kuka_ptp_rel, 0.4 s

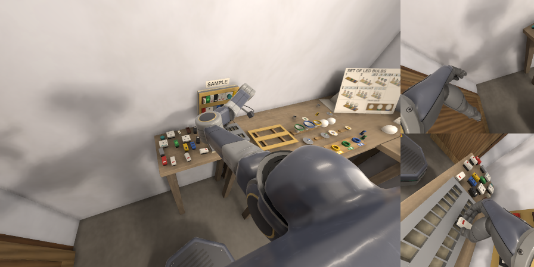R joints 16 77 80 53 -48 -108 -146, 506 -482 59, 16 -18 -97, 22 97 -14, 17, tips 15 31 124, 23 63 125, 7 62 126, -10 43 55, -22 42 51. L joints 83 93 -46 114 92 -97 32, 390 321 314, 0 0 -100, -100 0 0, 96, tips 15 12 123, 21 -106 124, 4 -106 125, -13 -107 122, -28 -104 102. Torso joints 522. Base. Head -35 45. Camera 101 -46 586, 58 -40 -70, -57 -82 0

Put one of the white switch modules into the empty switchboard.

R: PTP_REL {A1 -0.55, A2 -0.31, A3 0.18, A4 1.11, A5 0.20, A6 -0.85, A7 -0.27}
R: GRIP(2.0)
L: PTP_REL {A1 -0.05, A2 0.05, A3 -0.02, A4 0.00, A5 0.00, A6 0.00, A7 0.06}
